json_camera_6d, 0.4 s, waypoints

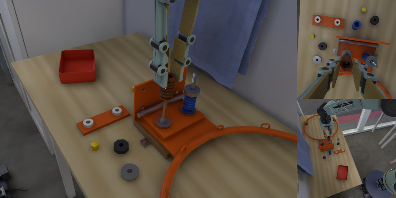R 44 -57 518, -5 79 62, 81 -33 49, 31. Camera 465, 5 -78 -62
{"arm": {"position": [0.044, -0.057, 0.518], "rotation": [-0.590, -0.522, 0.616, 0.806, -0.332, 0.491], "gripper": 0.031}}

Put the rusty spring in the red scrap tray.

{"arm": {"position": [0.036, -0.095, 0.501], "rotation": [-0.593, -0.522, 0.613, 0.803, -0.338, 0.490], "gripper": 0.021}}
